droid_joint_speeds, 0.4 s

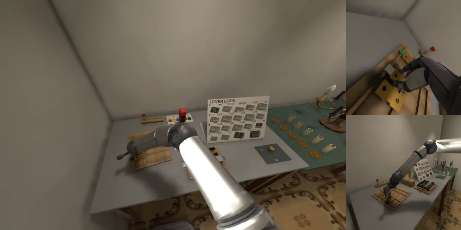R joints 97 -11 41 70 66 39 -82, 550 138 851, 0 0 -100, 99 14 0, 14, tips 13 21 105, 13 58 106, 5 36 62, -8 33 56. Torso joints 832. Base. Camera 133 -15 1510, 72 -13 -68, -17 -98 0

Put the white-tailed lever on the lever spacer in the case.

[-0.02, -0.01, -0.01, -0.02, -0.01, 0.00, 0.00, 0.90, 0.000, 0.015, 0.000, 0.001, -0.003, 0.000, 0.000, 0.000, 0.000, 0.000, 0.000, 0.000, 0.000, 0.000, 0.000, 0.000]
